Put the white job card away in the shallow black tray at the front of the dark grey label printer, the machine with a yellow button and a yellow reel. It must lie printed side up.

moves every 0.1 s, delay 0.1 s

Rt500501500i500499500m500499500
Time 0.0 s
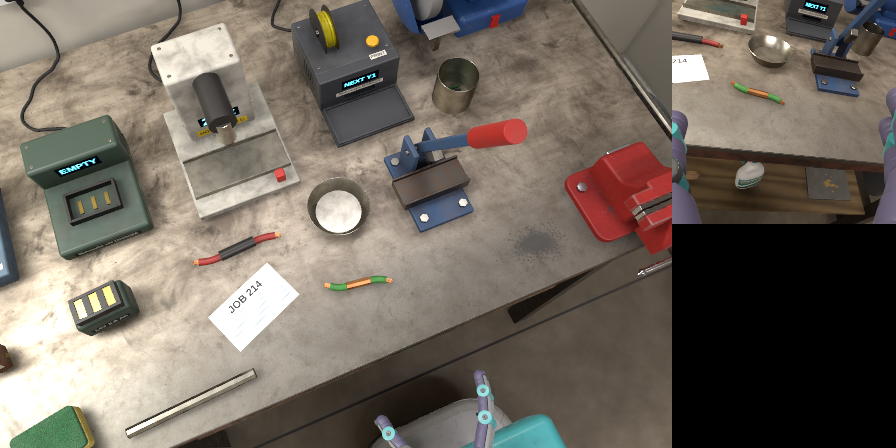C568 R529669262473529592589471535106t500437622i510562623m490562623e600635241

R496501503500498498500t500509500i500491500m500491500
R490502507501496495500t500512500i500488500m500488500
R482503512502493491500t500511499i500489499m500489499
R473504517502490488500t500508499i500490499m500490499
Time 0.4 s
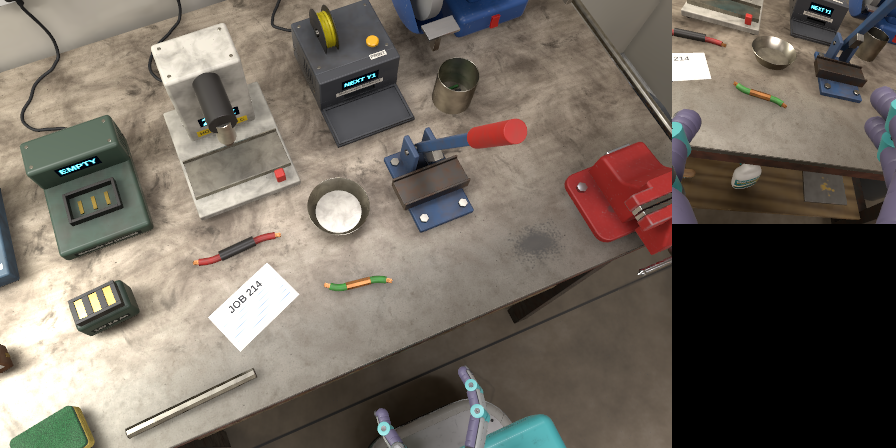C568 R526670264471530591586466538091t500446623i510552624m490552624e600635240

R469507520502488486500t500506500i500489500m500489500
R467508521502488485500t500506500i500488500m500488500
R467509521503488485500t500506500i500495500m500495500
R466510521503487485500t500507500i500495500m500495500
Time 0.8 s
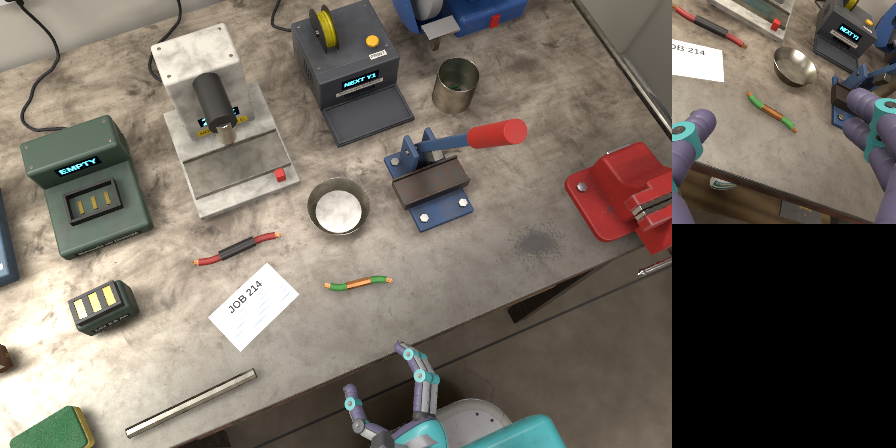C568 R512672272464534587570448549071t500454622i510539623m490539623e596633231

R466512522502487485500t500508500i500496500m500496500
R466512522502487485500t500499500i500497500m500497500
R467513521503487485500t500509500i500489499m500489499
R467513521503487485500t500502500i500499500m500499500
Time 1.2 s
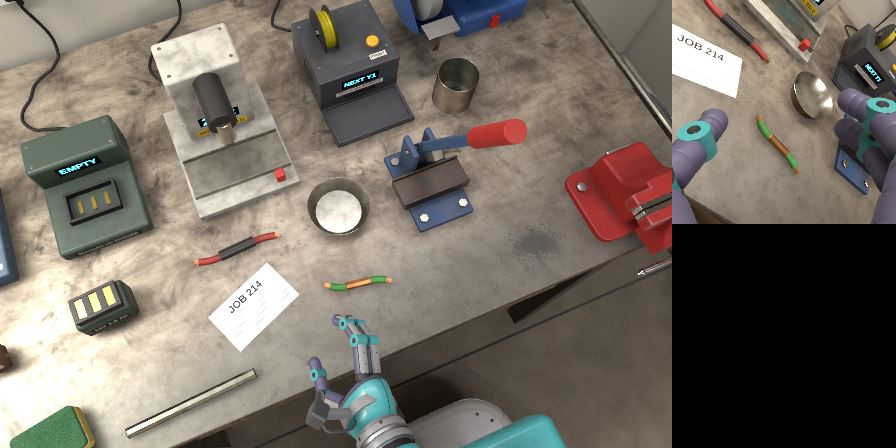C568 R498678281457540581546433558062t500460622i510536623m490536623e585631227

R468513521503487485500t500503500
R468514520503488485500
R469515519502488485500t500501500
R471515519502487485500
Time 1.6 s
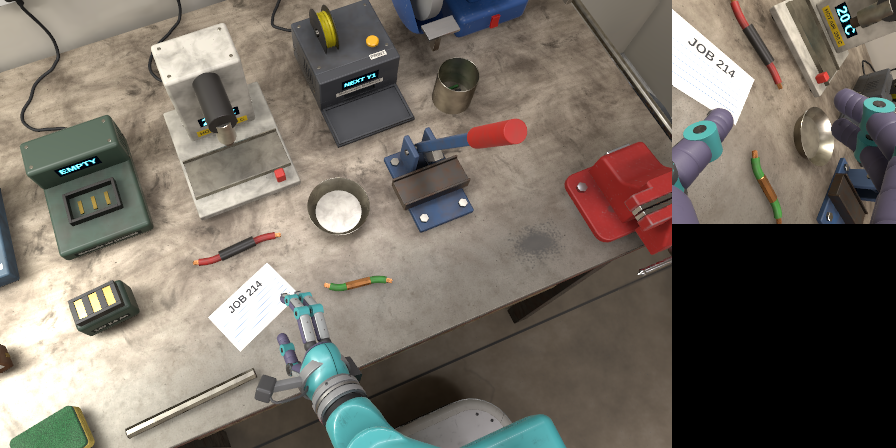C568 R484684290453547575519423561057t500463622i510534623m490534623e570631230

R472514518503487485500
R474514516503488485500
R476514515503488485500
R478514514503487486500
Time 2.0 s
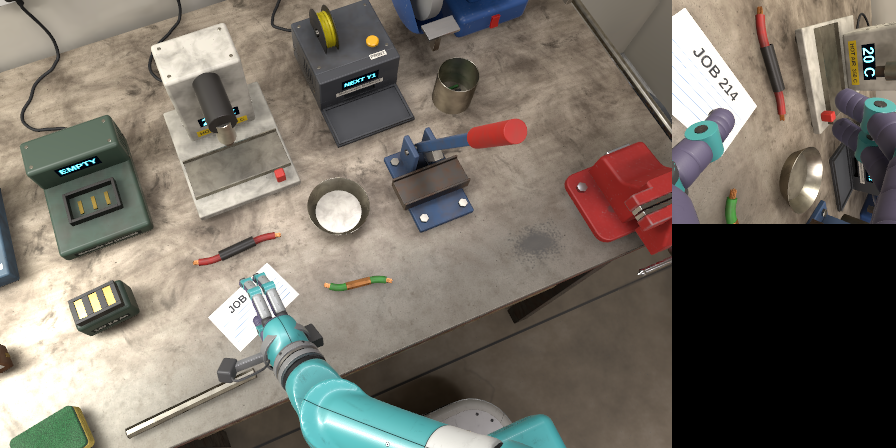C568 R472690297452556568490420559056t500464622i510535623m490535623e558633236

R481513512502488487500
R485511509502490488500
R490507507502492490500
R494504504501495494500
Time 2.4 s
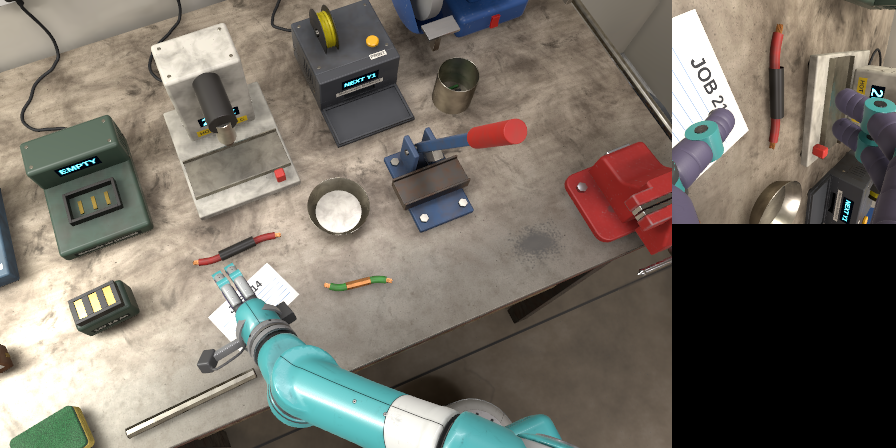C568 R465695302452562562468422554056t500464622i510535623m490535623e548637241

R497503502501498497500
hold
hold
hold
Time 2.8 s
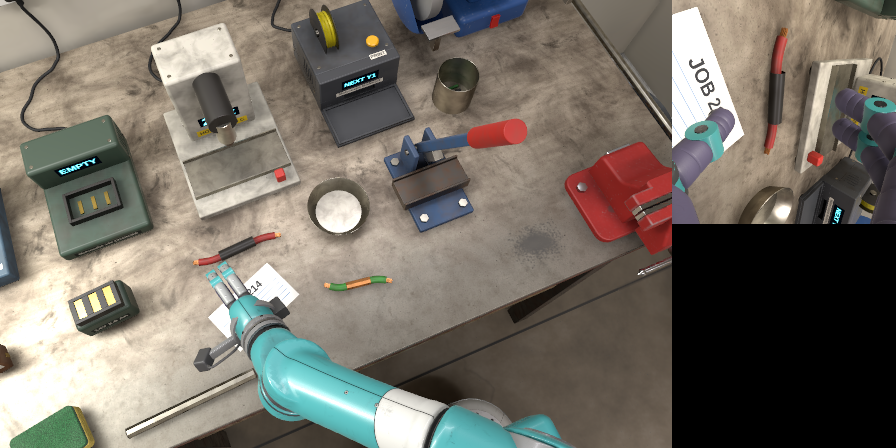C568 R463697303454564561461423551056t500464622i510535623m490535623e546638242

R500504508500503500500
R500510516500508500500
R500517520500511500500
R500520518500511500500
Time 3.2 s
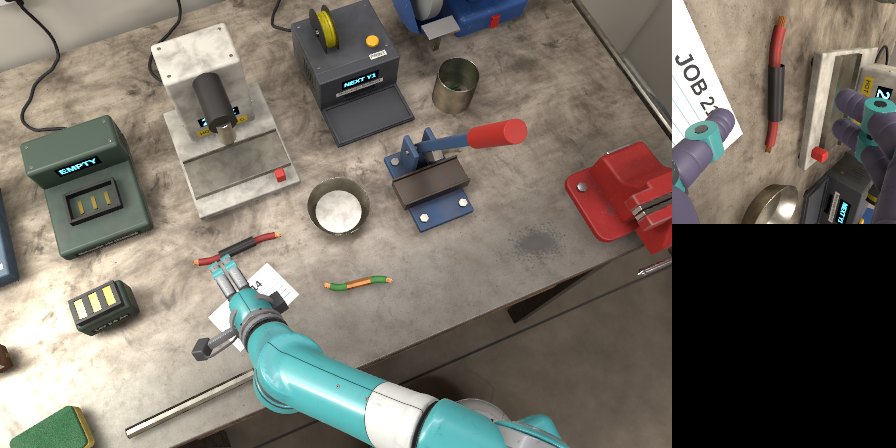C568 R464699306457564564464423553056t500464622i510535623m490535623e544640244

R501521512500508500500
R501520506
R501515502500501500500
R501509500
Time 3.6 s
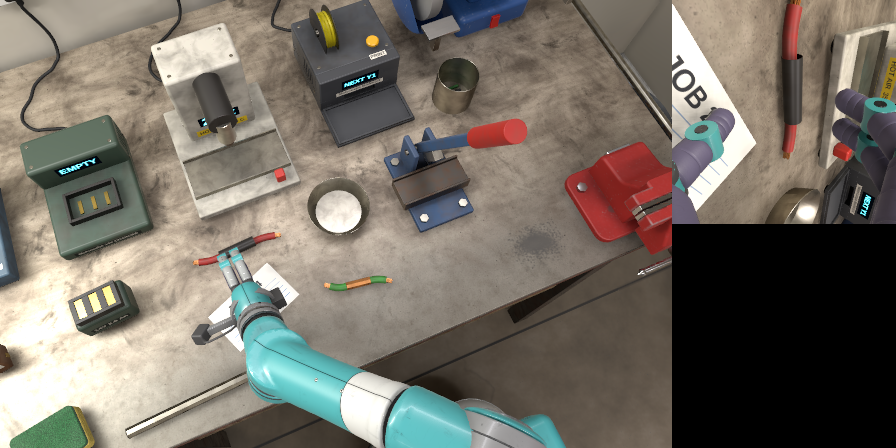C568 R464708312465564568470423557056t500464622i510535623m490535623e538644247

R505504498
R511502495
R520501490t500497500
R528500485
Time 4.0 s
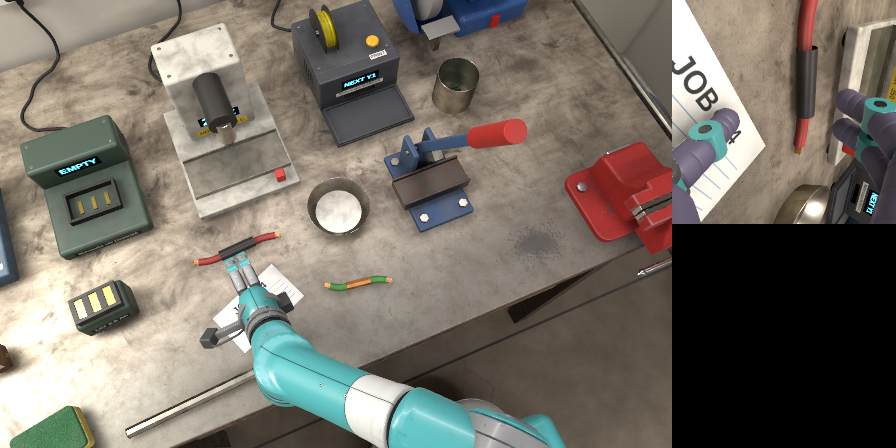C568 R467710310464564568470423557053t500467622i510535623m490535623e539643247

R532500480t500495500
R532501477
R530501475t500495500
R527501473
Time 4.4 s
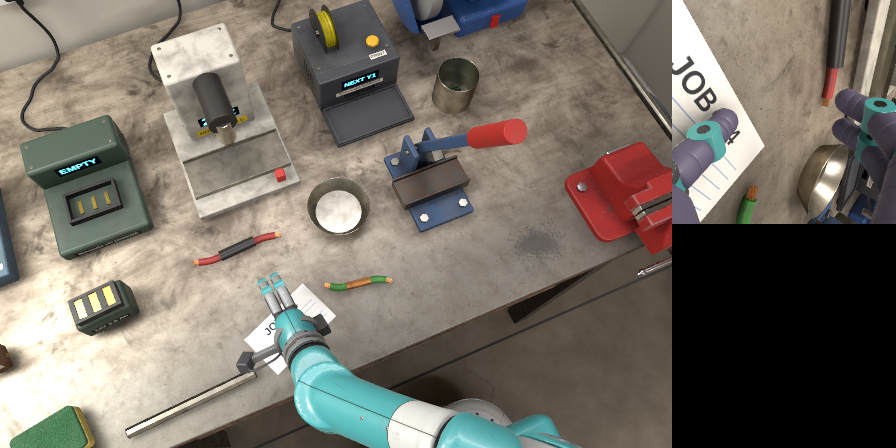C568 R481710301464564568470423557054t500466622i510535623m490535623e549637241

R523501471
R519501471t500494500
R513501477
R507501485
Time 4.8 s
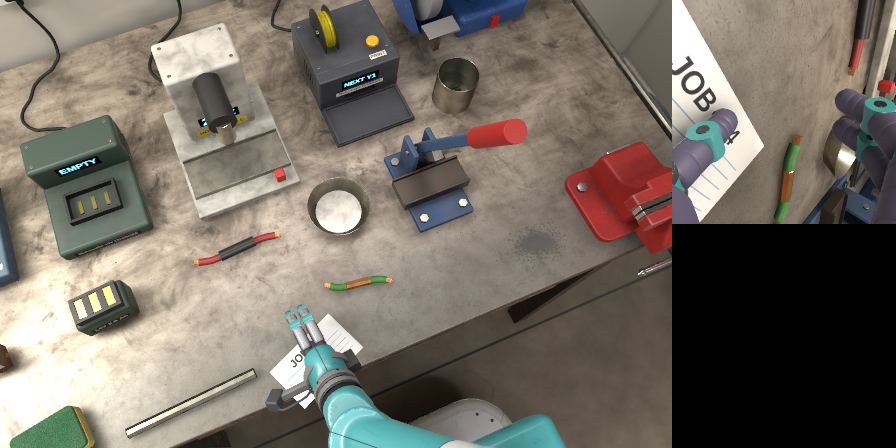C568 R490710289464564568470423557054t500466622i510535623m490535623e558633235

R503501493t500494500
hold
Rt500493500
R499501501
R499500501t500501501i500496500m500496500
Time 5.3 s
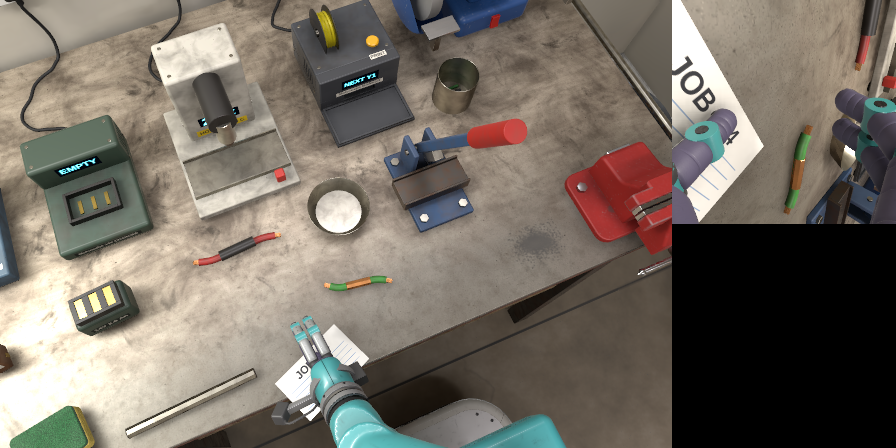C568 R491710286464564568470423557055t500466622i510535623m490535623e561632233

R498496503t500511501i500488500m500488500
R497492503501500500500i500488500m500488500
R502491488505501498500t500512500i500488500m500488500
R509494471509502495500t500507498i500494499m500494499
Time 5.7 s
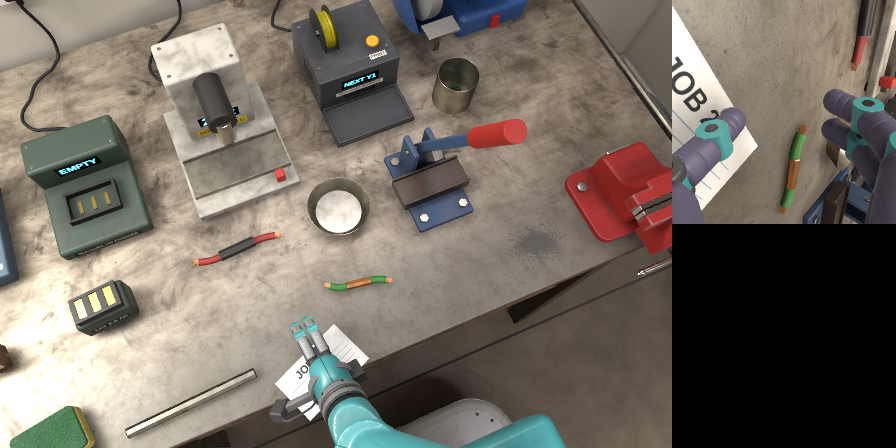C568 R491708287465564568470423557039t500473623i510526623m490526623e561632233

R512499462511502494500t500504500i500497500m500497500
R513505461512502494500t500507498i500495499m500495499
R512511462512502494500t500513495i500490497m500490497
R511515465511502495500t500502500i500498500m500498500
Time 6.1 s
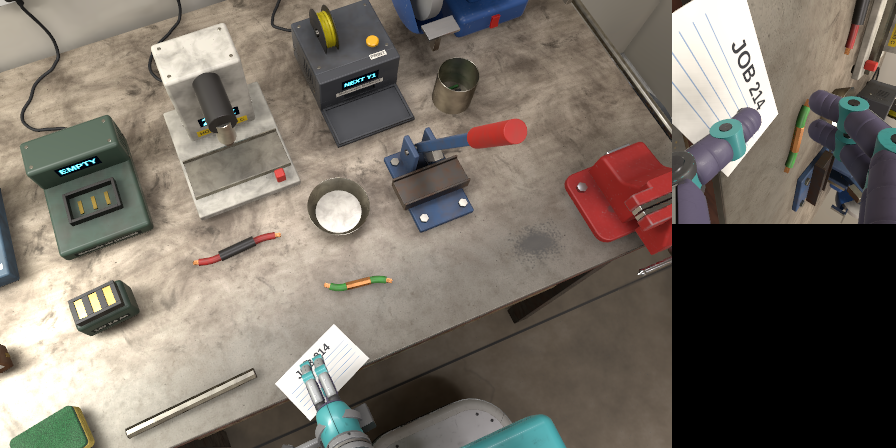C568 R496707273471555578466418545025t500481622i510520623m490520623e561632228

R508518476507501497500t500495502i500502501m500502501
R504518489
R499517501i500503501m500503501
R494514508
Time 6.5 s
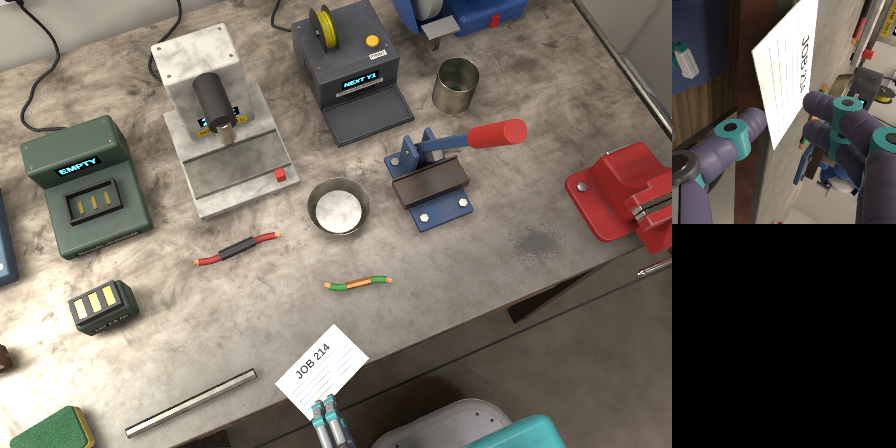C568 R499714262474547584462415536021t500482622i510518623m490518623e552635223

R491508513
R489503515
R491500513
R493500509
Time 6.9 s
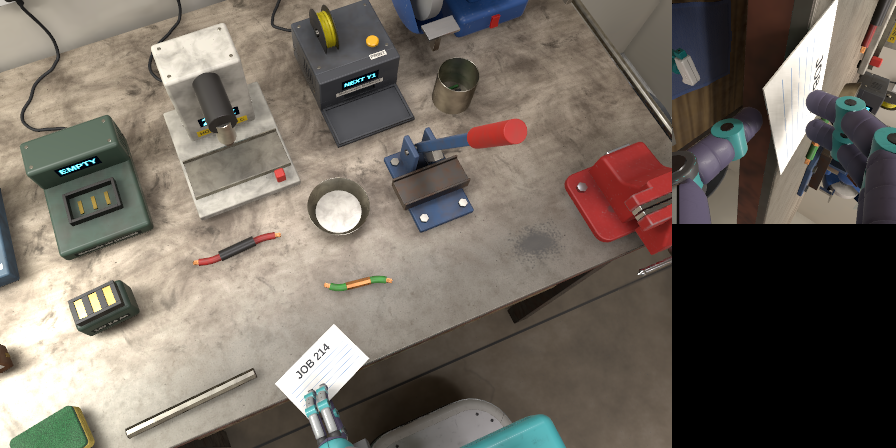C568 R496718266475548584462415537024t500480622i510519623m490519623e547637224

R496500504
hold
hold
hold
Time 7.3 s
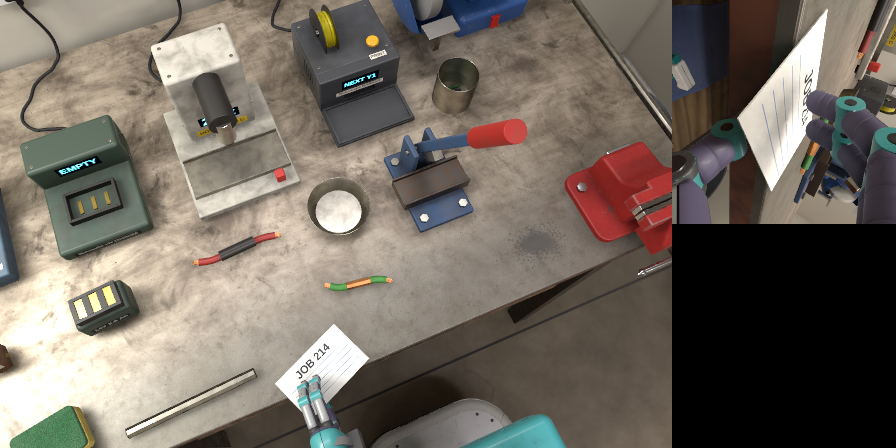C568 R494718269475548584462415537024t500480622i510519623m490519623e546637225

R500498500t500505500i500495500m500495500
R500497500
R500496500t500505500i500495500m500495500
R500495501t500505500i500495500m500495500
R501495501t500505500i500495500m500495500
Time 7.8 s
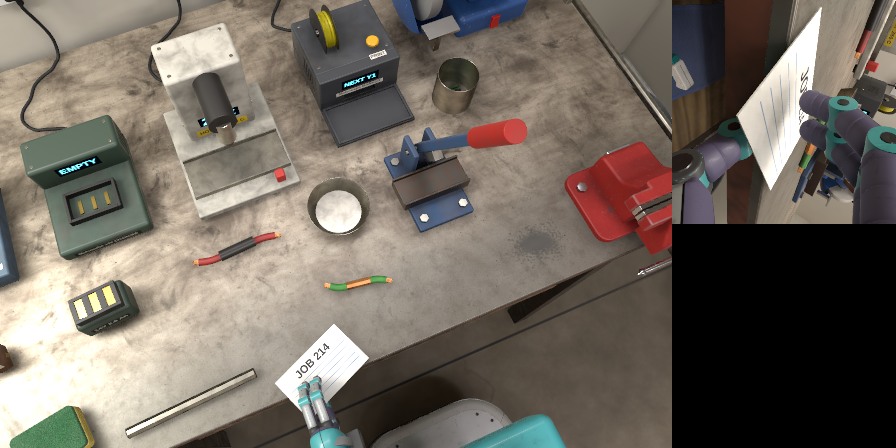C568 R494717269475548584462415537016t500485622i510515623m490515623e547637225

R501496500t500505500i500495500m500495500
R500496500t500505500i500495500m500495500
R500495500t500505500i500494500m500494500
R500495500t500505500i500494500m500494500
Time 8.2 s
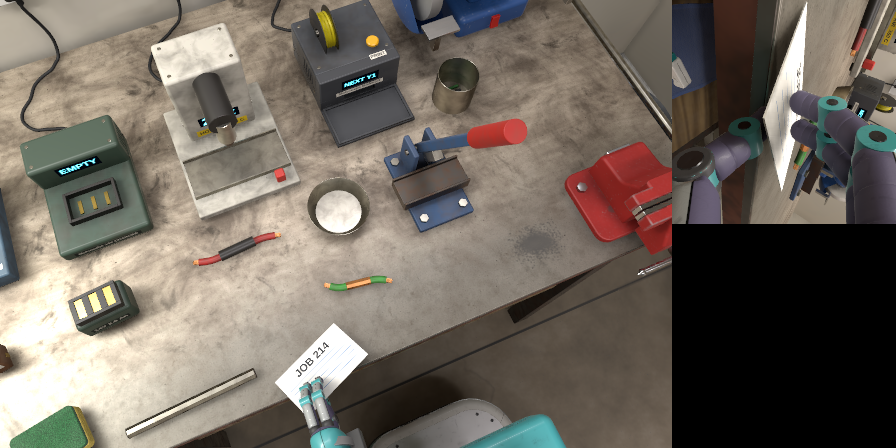C568 R494715270475548584462415537004t500491622i510509623m490509623e549636226

R500495501t500502499i500498499m500498499
R499488505t500507496i500495497m500496497
R499480512500501500500t500512493i500491495m500492495
R499473524500503500500t500513493i500490495m500491495
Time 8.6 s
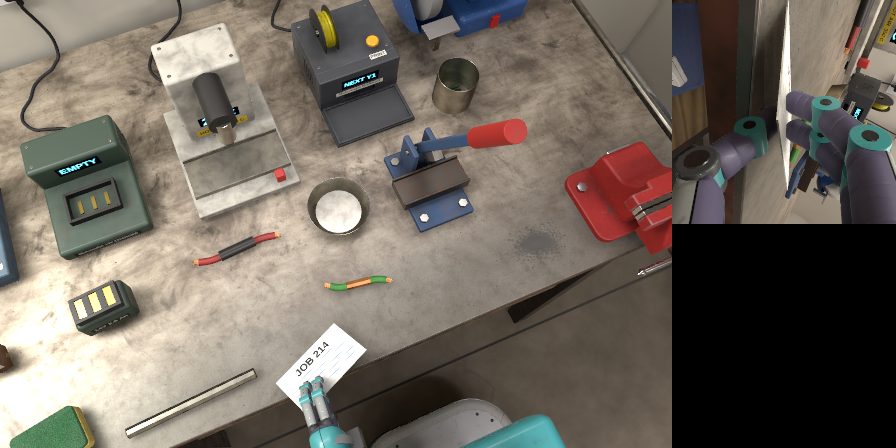C568 R494713270475548584462415537000t500492623i510507624m490506624e551635226

R499470537499505499500m500490496
R499474545499506499500
R501479549500507500500
R501484550500507500500
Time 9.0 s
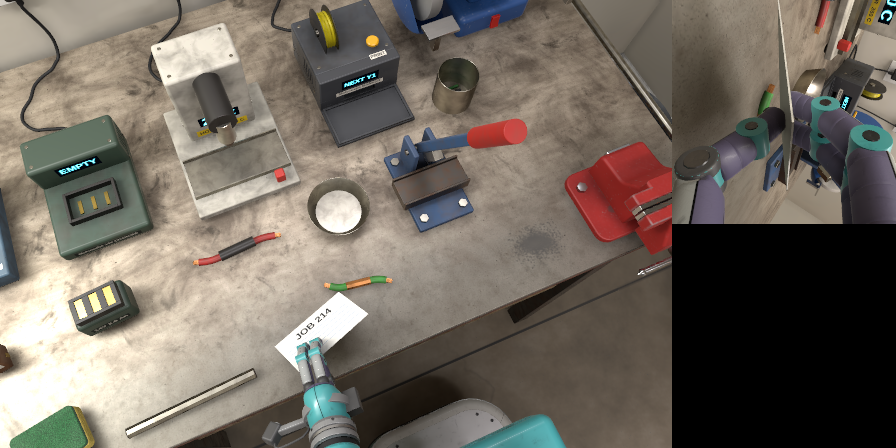C568 R493700285481549585464416541000t500494621i510506623m490506623e557633230

R502488552500507500500
R503491553500507499500
R503493553500507499500
R504496552500506500500
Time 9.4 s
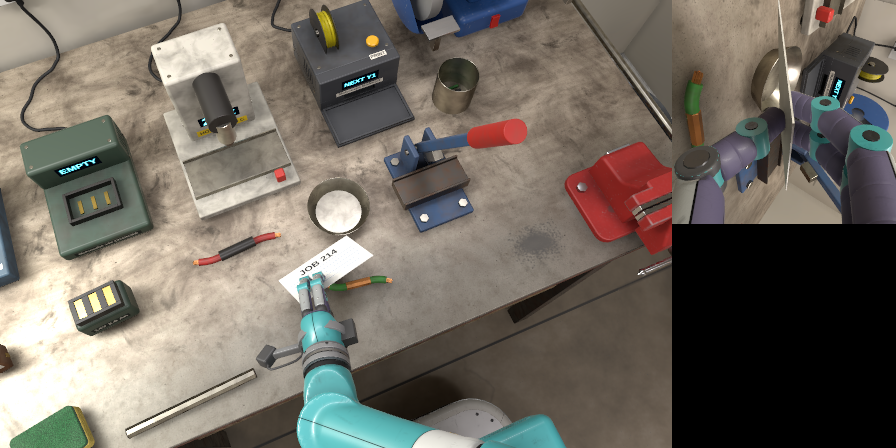C568 R494694307490550586468417545000t500494621i510506623m490506623e554635237

R505498553500506500500
R506500553500507500500
R506502553500507499500
R507504553500507499500
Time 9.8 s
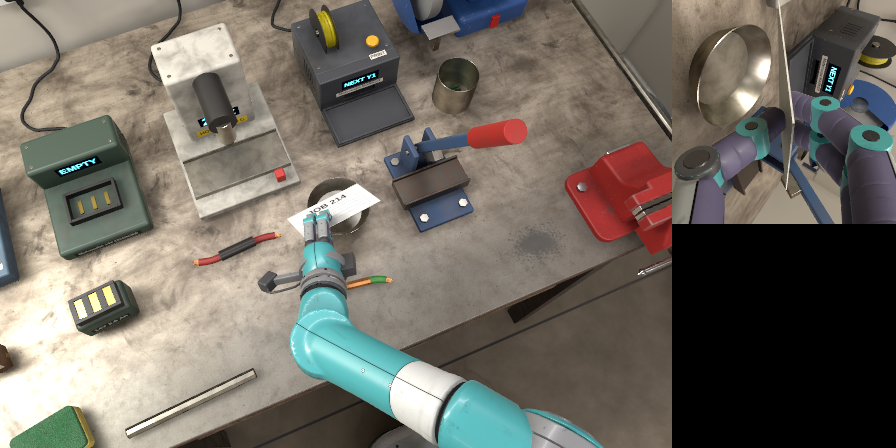C568 R497693330499551586472417549000t500494621i510506623m490506623e548639247

R509506552500507500500
R511508552500506500500
R513510550500505500500
R514511544500503500500
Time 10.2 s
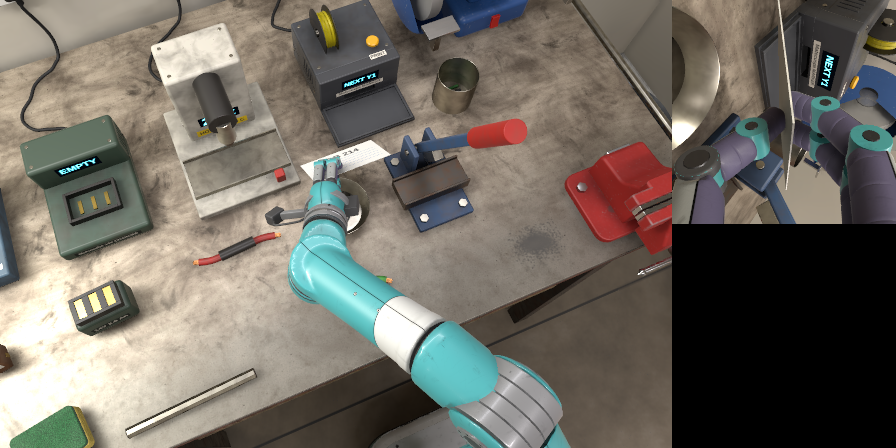C568 R501695352508552585477418552000t500494621i510506623m490506623e542647261

R515510537
R512508525
R508505514
R504502506
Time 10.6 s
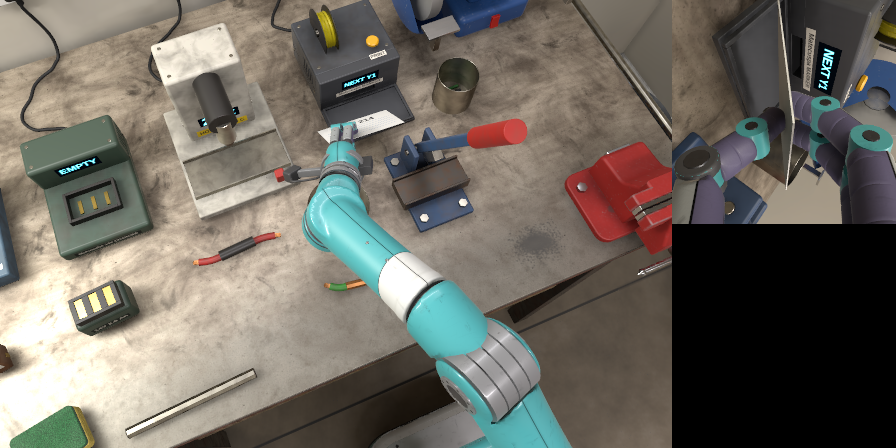C568 R507699368510552585478418553000t500494621i510506623m490506623e542655271

hold
hold
hold
R504501506
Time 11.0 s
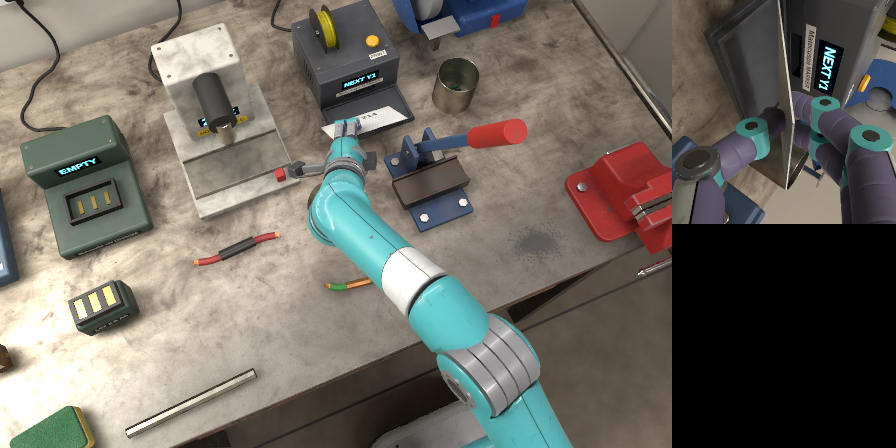C568 R508699370510552585478418553000t500494621i510506623m490506623e542655272

R509503512500501500500
R511508515
R511513514500501500500
R508516510
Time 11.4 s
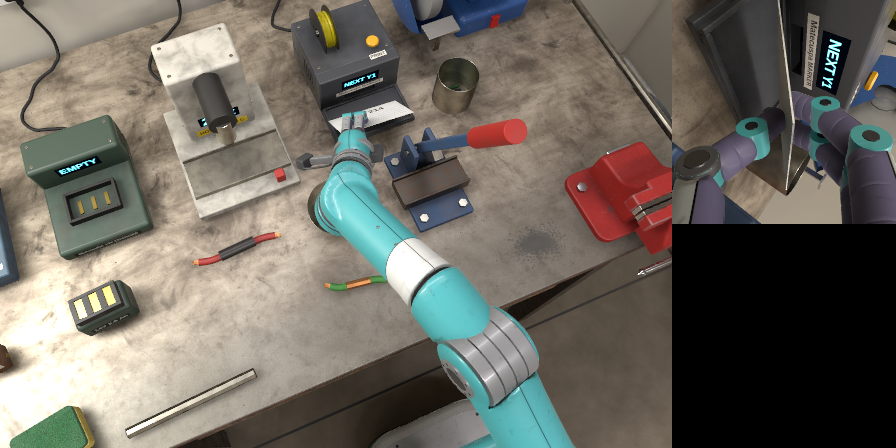C568 R511702375511552585479418553000t500494621i510506623m490506623e543657274

R505516505
R502512502
R500508500
R500504500
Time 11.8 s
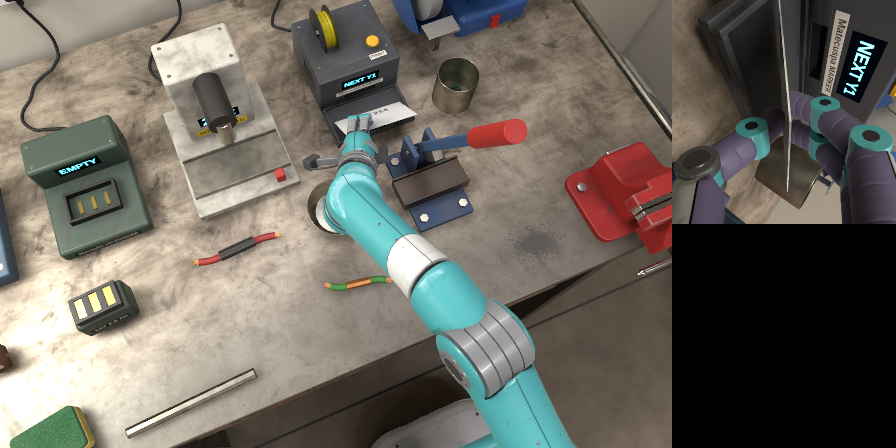C568 R513708377511552585479418553000t500494621i510506623m490506623e543660277

hold
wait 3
R500501500t500508496i500492496m500492496
R500502500t500503499i500497499m500497499
R500505500t500499500i500501500m500501500
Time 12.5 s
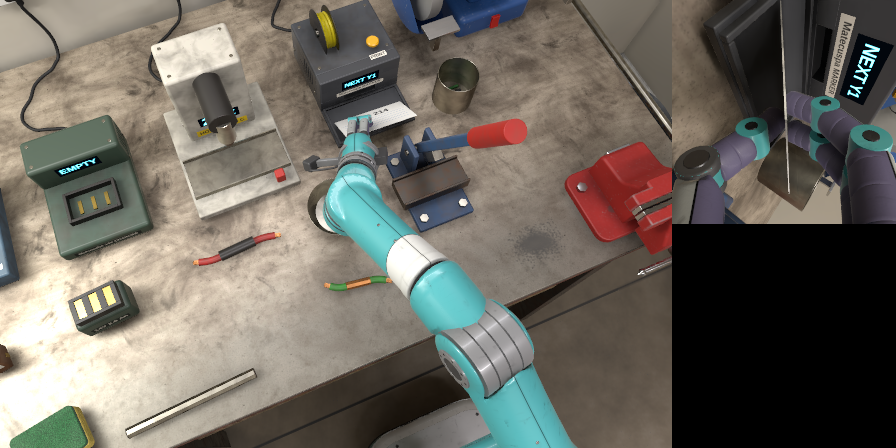C568 R513708377511552585479418553000t500494621i510506623m490506623e543660277

R500506500t500498500i500502500m500502500
R500507501t500497500i500503500m500504500
R500508501t500497500i500504500m500505500
R500506500t500490500i500511500m500511500
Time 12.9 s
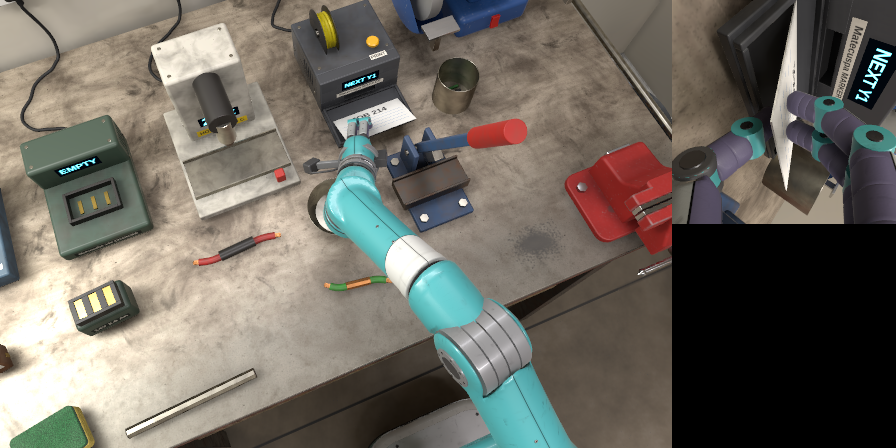C568 R513711377511552585479418553003t500491622i510508623m490508623e542661277

R500505499t500487501
R500504496t500484502i500507500
R501504493t500482503
R503500488t500496501
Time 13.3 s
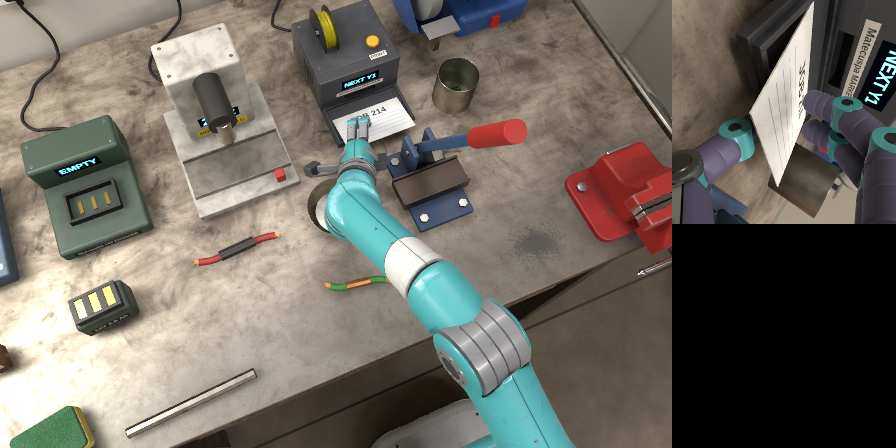C568 R513713376511552585479418553021t500483622i510518623m490517623e542661277

R505499485
R507496490t500501500
R508493497t500501500
R509492502
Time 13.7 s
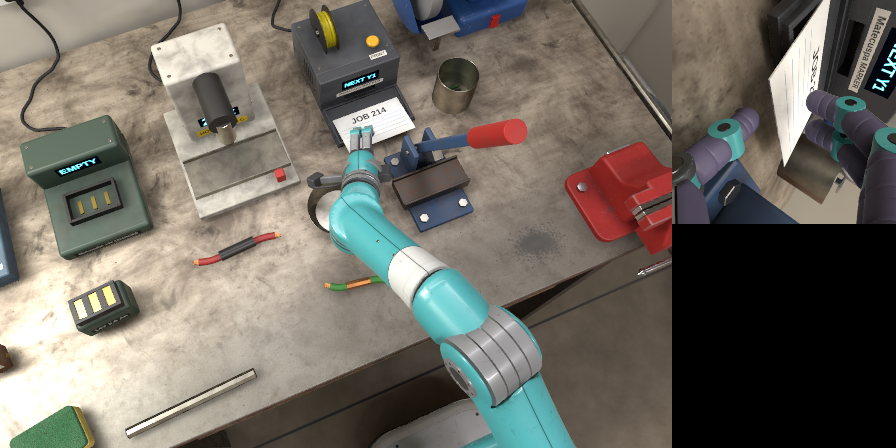C568 R515712371511552585479418553026t500479622i510519623m490519623e544656274

R508493504t500501500
R504496503
hold
hold
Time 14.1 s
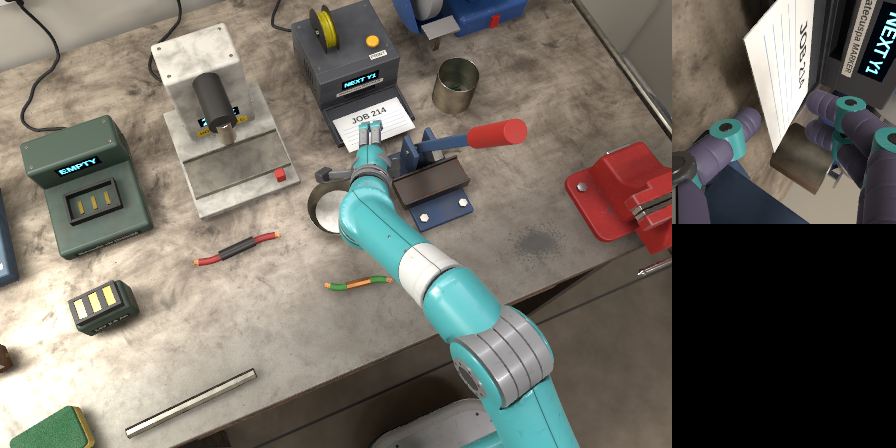C568 R518709372511552585479418553025t500480622i510519623m490519623e546655274

R499500504
R498500508
R497500509
R496500509
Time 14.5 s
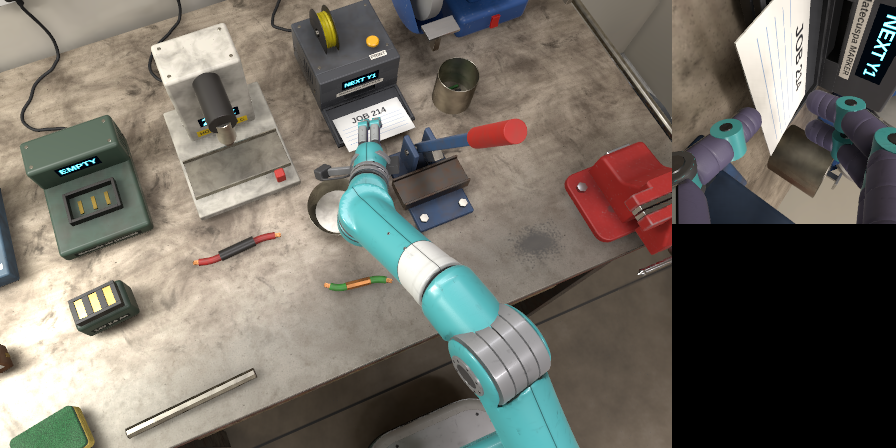C568 R518709374511552585479418553025t500480622i510519623m490519623e545656275

R496500509
R497500508
R498500506
R499500504
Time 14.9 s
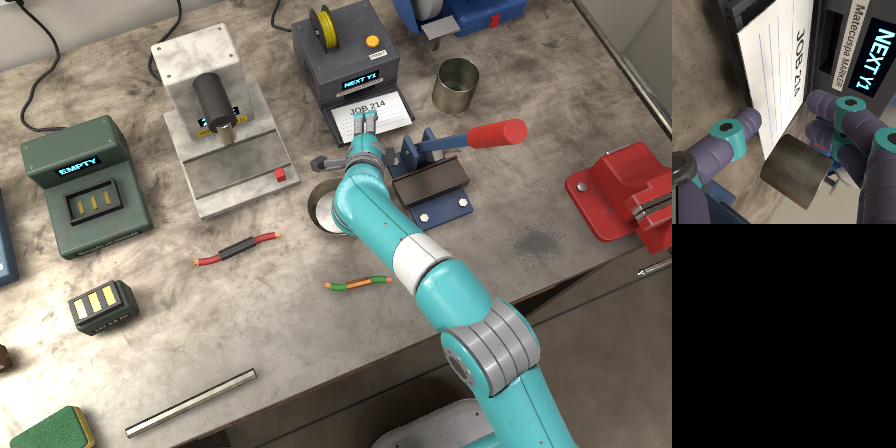C568 R516709378511552585479418553025t500480622i510519623m490519623e544659277

R499500502
hold
hold
hold
R500492493499500500500t500491500i500509500m500509500
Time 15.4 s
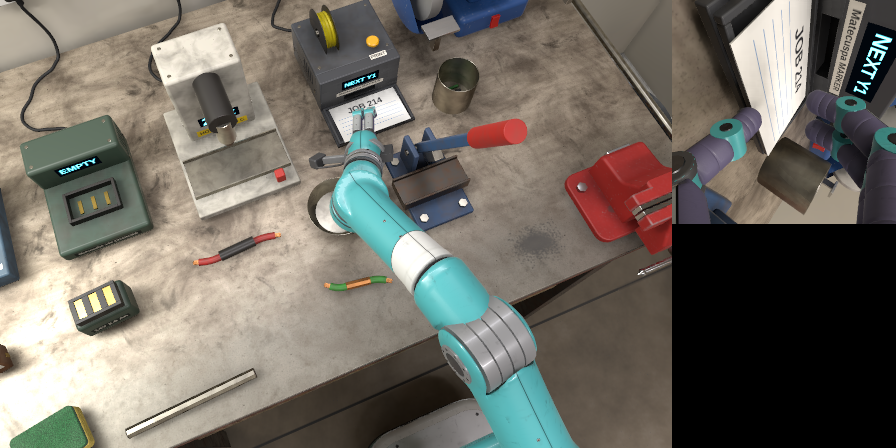C568 R516709379511552585479418553025t500480622i510519623m490519623e544661278

R499484486499499499500t500483500i500517500m500518500
R496475478498498499500t500476500i500524500m500524500
R492469472498497499500t500478500i500523500m500523500
R488468468497497499500
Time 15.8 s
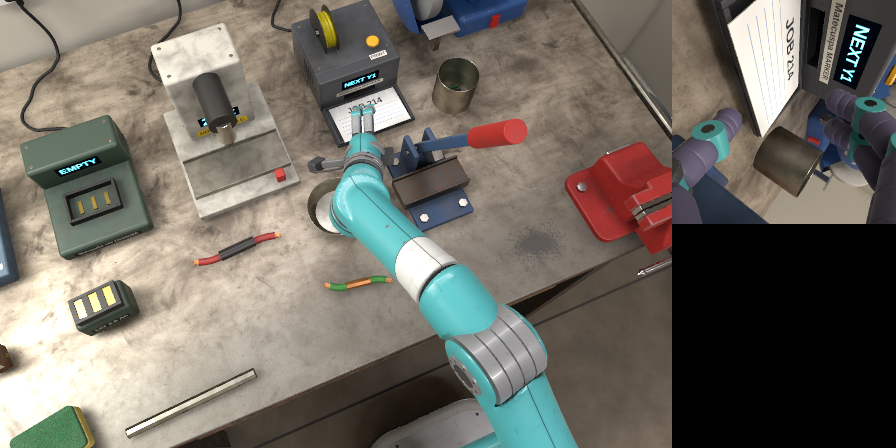C568 R515703373511553584477419554054t500465623i510534624m490534623e545655273

R487470466497497499500
R486473465497497499500
R487476464498497499500
R488481466498498499500
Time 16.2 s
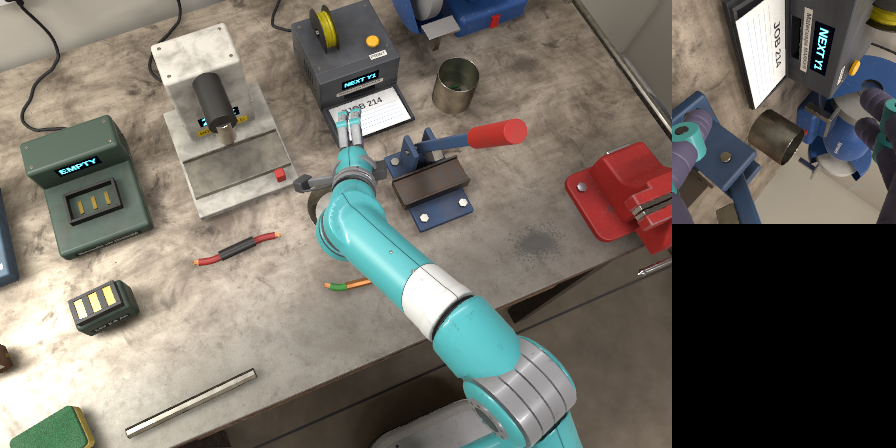C568 R509690359507556583473421556083t500451622i510548623m490548623e547646263

R489486470498498499500
R492491478498499499500
R496495486
R498498494499500500500
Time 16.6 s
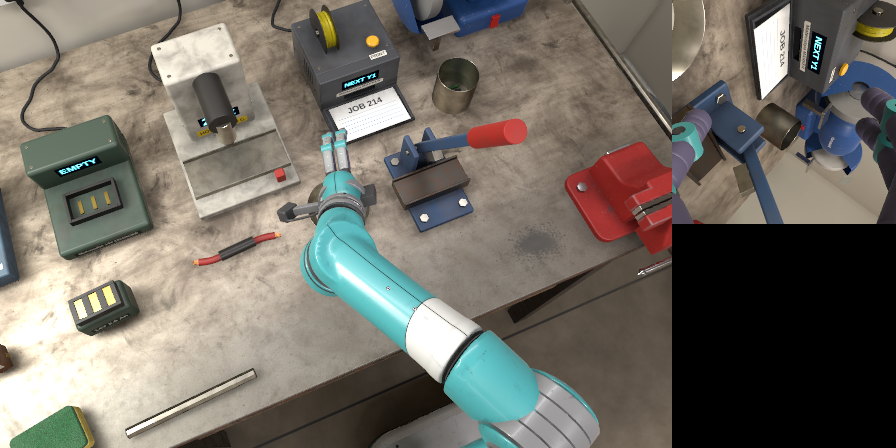C568 R505683346506558582471423556084t500451622i510549623m490549623e549641255

hold
hold
hold
hold
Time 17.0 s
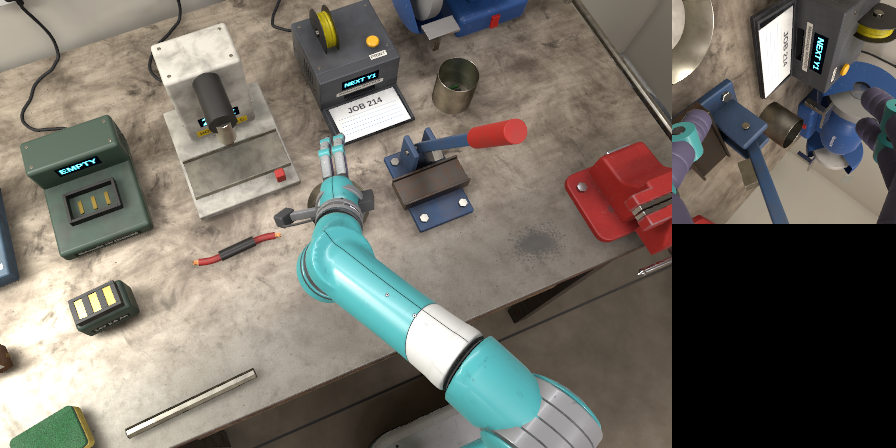C568 R504683344506558581471423557084t500451622i510549623m490549623e549641254

hold
hold
hold
hold
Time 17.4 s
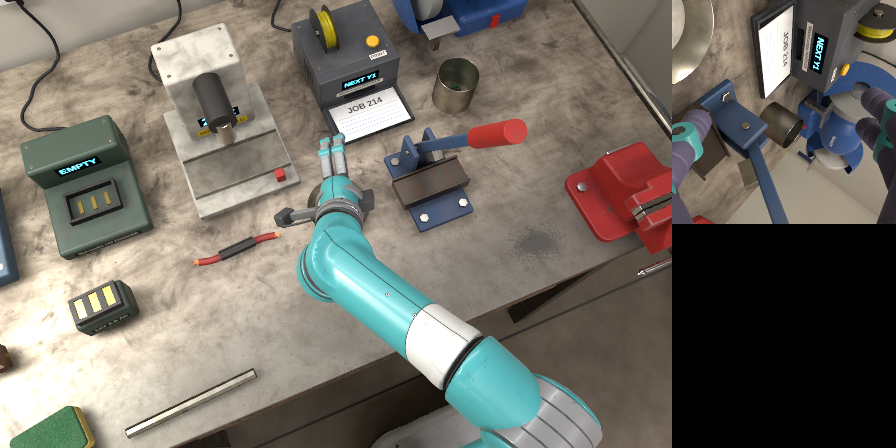C568 R504683344506558581471423557084t500451622i510549623m490549623e549641254

hold
